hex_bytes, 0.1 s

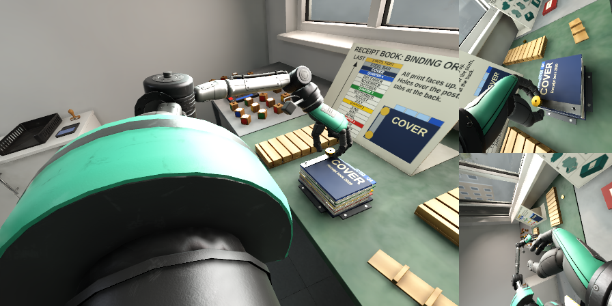R 360 111 -103, -55 -25 80, 56 60 57, 19, tips 15 30 124, 24 64 125, 6 64 125, -10 40 66, -22 39 59. L 214 411 490, -1 100 2, -84 -2 55, 31, tips 15 -25 124, 24 -70 126, 6 -70 126, -10 -39 64, -21 -39 59. Base. Head 73 34. Camera 1248, -11 60 79, 98 18 0

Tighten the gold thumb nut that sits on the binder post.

800800800800800800CD680080080080080080080080080080080080080080080080B8058037F68005FFAE38008008008008008008008008008017F4812800800800800800800800800
